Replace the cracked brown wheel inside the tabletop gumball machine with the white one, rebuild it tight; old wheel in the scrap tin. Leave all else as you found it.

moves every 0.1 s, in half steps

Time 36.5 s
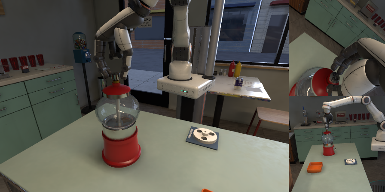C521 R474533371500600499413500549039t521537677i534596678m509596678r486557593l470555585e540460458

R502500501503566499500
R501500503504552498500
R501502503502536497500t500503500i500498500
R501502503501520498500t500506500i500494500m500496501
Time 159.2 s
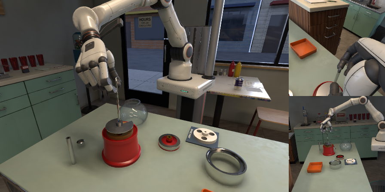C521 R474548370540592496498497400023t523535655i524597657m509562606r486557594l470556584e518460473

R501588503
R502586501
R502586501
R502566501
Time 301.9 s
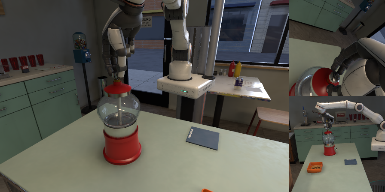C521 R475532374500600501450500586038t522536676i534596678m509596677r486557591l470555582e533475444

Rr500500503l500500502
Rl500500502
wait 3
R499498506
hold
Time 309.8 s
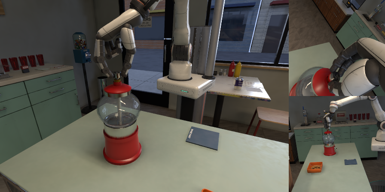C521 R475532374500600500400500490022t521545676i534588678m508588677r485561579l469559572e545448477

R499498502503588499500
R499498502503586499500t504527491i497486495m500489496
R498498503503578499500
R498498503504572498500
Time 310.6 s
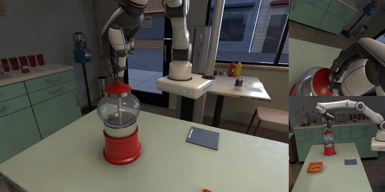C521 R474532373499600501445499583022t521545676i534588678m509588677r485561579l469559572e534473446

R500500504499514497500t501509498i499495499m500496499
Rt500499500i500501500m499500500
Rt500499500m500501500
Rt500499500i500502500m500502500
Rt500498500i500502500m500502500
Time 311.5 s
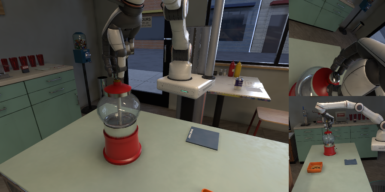C521 R474533374500600500450500587038t521537676i534595678m509595677r486559583l468558576e533475444

Ri499501500r501496506l501498506
Rr501498505l501499505
Rm500501500l501498504
Rl501500502
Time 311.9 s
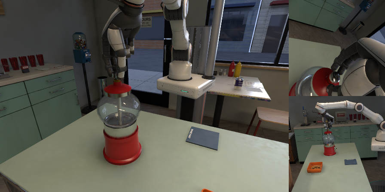C521 R474533374500600500450500587039t521536676i533596678m509596677r487556591l470555583e533475444

Rr499501502l501500502
hold
R500496504500492500500r500501502
R500496504500482500500
R500496504500464500500r500500501
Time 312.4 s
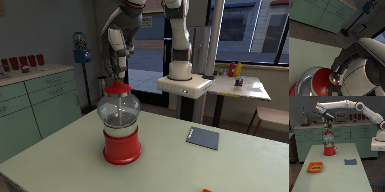C521 R474532374500600501445500583039t521536676i533596678m509596677r486557594l470556585e534473446

R500496504500446500500
R501496505499434502500
R501496505497428501500
R502496504497424501500
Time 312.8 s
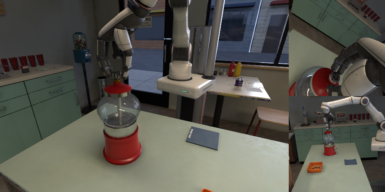C521 R474533374501600502413500549039t521536676i533596678m509596677r486557594l470556585e540459459

R500496504497420501500
R500496504497416501500
R500496504497416501500
R500496504497414501500
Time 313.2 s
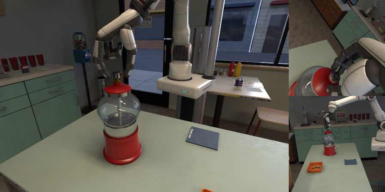C521 R475533374501600502401501488039t521536676i533596678m509596677r486557594l470556585e545448476

R499496506497416501500
R499494506496430502500
R499494506495444501500
R500496504496450500500
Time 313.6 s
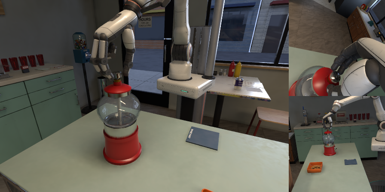C521 R475533374500600502421501438039t521536676i533596678m509596677r486557594l470556585e546445487

R498496503498452499500
R498498503498452499500
R497498505498452499500
R497498505498454499500
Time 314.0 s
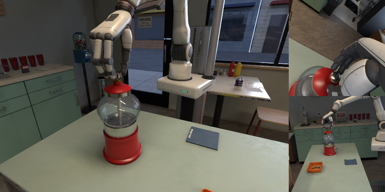C521 R475533374500600502445501416039t521536676i533596678m509596677r486557594l470556585e544445489

R498498503498452499500
R498498503498450499500
R499496502498448499500
R499496502499446497500
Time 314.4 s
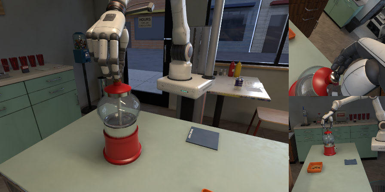C521 R474533374499600501479501402039t521536676i533596678m509596677r486557594l470556585e539446486

R499496502499442497500
R498498503499438497500
R499500502499430497500
R498500503499422497500
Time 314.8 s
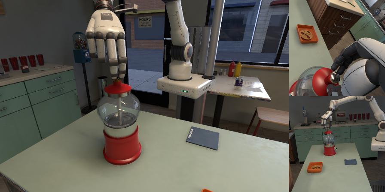C521 R474532374499600501531501405039t521536676i533596678m509596677r486557594l470556585e529452479

R499500502499422497500
R498498503501422498500
R501498503504424498500
R501500503504430498500
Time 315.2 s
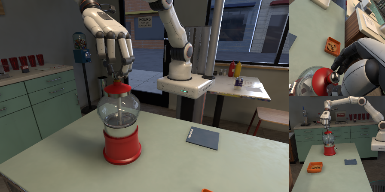C521 R474532374499600500579500438039t521536676i533596678m509596677r486557594l470556585e517464466

R499500502502438497500
R502500501502454497500
R502500501504470498500t500502500i500498500m500498500
Rt500508500i500496500m500493500
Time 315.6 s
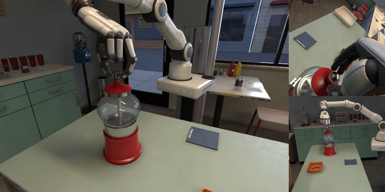C521 R474532374500600499595500470038t521537676i533596678m509596677r486557594l470556585e510478456

R502500504503496499500t500504500i500496500m500496500
Rt500504500i500495500m500496500
Rt500503500i500495500m500496500
Ri500495500
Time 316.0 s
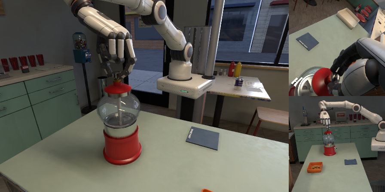C521 R474532374500600500596500472027t521542677i533590678m509590678r486557594l470556585e509480455

Rt501506498i500497499m500498499r500500499l500500499
Rt502523492i499490496m500491495r500501496l500500497
R501498503500502500500t504538485i497483493m499484492r500500496l501500496
R501498503500508500500t505541483i497481493m499482492r500500496l501501496
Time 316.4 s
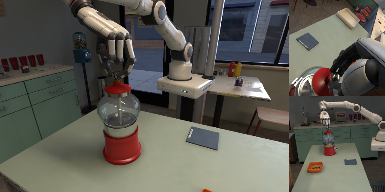C521 R474533374500600501596500471022t521545675i534588677m509588677r486557591l470556582e509480455

R502496504500518500500t505541483i497481493m499481492r500500496l501501496
R502496504500534500500t505541483i497480493r500500496l501501496
R502496504497550501500r500501496l500501497
R502496504497564501500t505539484i497481493m499482492r500501496l500501497
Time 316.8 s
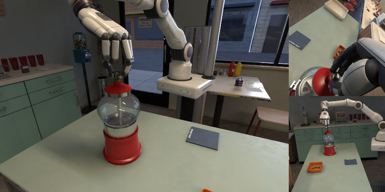C521 R474533374501600502589500454021t521546675i534587677m508588677r486557586l470557578e513470462

R502496504497574501500t504536486i497483494m499483493r499501496l500501497
R502496504497580501500t504533488i497484495m500485494r499501496l500501497
R502496504496584502500t503531489i497485495m500486494l500501497
R502498504498582503500t503529490i498486496m500487495r500502498l500501498
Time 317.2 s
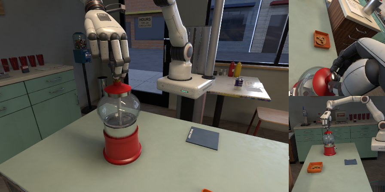C521 R474533374502600502543501410021t521545676i534588677m508588677r486558581l469559574e525455475

R502498504498576503500t503527491i498487496m500488495
R501498503498568503500t503526491r500502499
R502498504498562503500t503525492i498488496r499502499
R502498504498556503500
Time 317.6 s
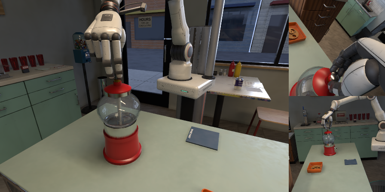C521 R474533374502600501491501400022t522545676i534588678m509588677r486560580l469559572e537447485

R502498504501552503500t503526491i497487496
R502498504501548503500
R501498503501548503500t503527491m499487495
R501498503501546503500
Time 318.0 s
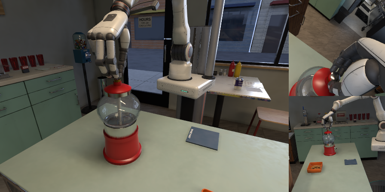C521 R474533374501600501455501411022t522545676i533588678m509588677r485561579l469559572e543445488

R501498503501546503500
R501498503501546503500
R501498503500548500500
R501498503500554500500
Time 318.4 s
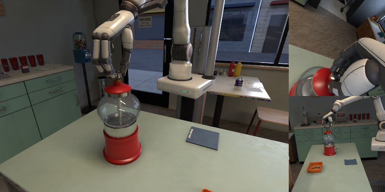C521 R475533374501600500426501432022t522546676i533588678m508588677r485561579l469559572e546444488

R501498503502558501500
R501498503502562501500
R501498503502572501500t501526491i498486495m500488495
R501498503502582501500
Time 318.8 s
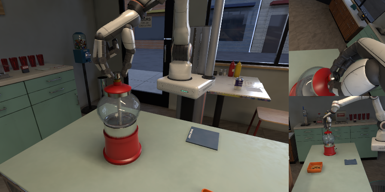C521 R475533374500600500403500475022t522546676i533588678m509588677r485561579l469559572e546447481

R499498502503586499500
R498498503503586499500
R500498504503584499500
R500498504503578499500
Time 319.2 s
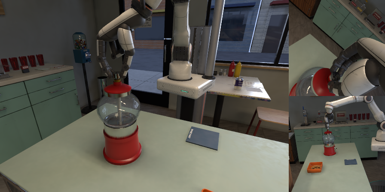C521 R475533374499600500408499538022t522545676i534588678m509588677r485561579l469559572e542455464

R498498503502576497500
R500498504502568497500
R500498504501558498500
R500498504501544498500
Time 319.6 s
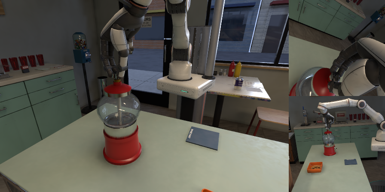C521 R474533373499600500439499579022t522545676i534588677m509588677r485561579l469559572e535470448

R500498504499528497500t502523493i498489497m499490496
R500498504499514497500t501510498i499495499m500496499
Rt500499500i500501500m501500500
Rm500501500
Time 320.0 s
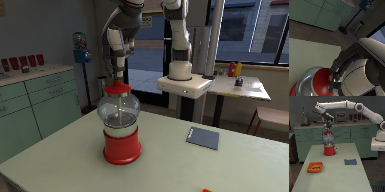C521 R474532373500600500451500587023t522544676i534588678m509589678r485561579l469559572e533475444

Rt500499500i500502500m500502500
Rt500499500i500502500m500502500
Rt500496500i500504500m500505500r500500501l500500501
Rt500494500i500505500m500505500r500499502l500500504
Rr500497509l501497507
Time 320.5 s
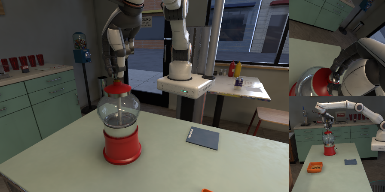C521 R474533374500600500450500587034t521539676i534594678m509594678r485560581l468559574e533475444

Rt500498500r500498506l502495506
Rr501496506l501498506
Rr500498505l501499505
Rl501500503
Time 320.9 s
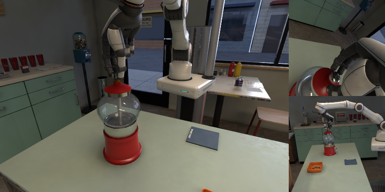C521 R474533374500600500450500587038t521537676i534595678m509596678r486556589l469556581e533475444

Rr500500503l501500502
Ri500501500r500501502
Rr500501502
R500498504500492500500
R501498505500482500500
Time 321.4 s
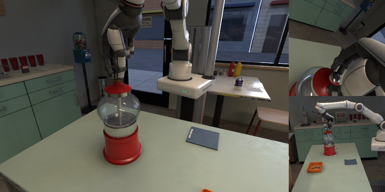C521 R474533374500600500450500586038t521537676i534596678m509596678r486557593l470556584e533475444

R501498505500464500500
R500496504500446500500
R500496504499434502500
R501496505499428502500
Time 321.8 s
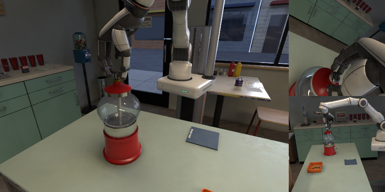C521 R474533374501600502421500561038t521537676i534596678m509596678r486557593l470556584e538463455

R502496504497424501500
R501496503497420501500
R500496504497416501500
R499496506497414501500
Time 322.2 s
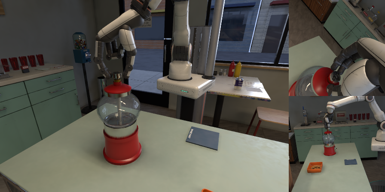C521 R475533374501600502400501505038t521537676i534596678m509596678r486557593l470556584e544450472

R499494506497412501500
R501494505497414501500
R500494504496430500500
R497496505496444500500
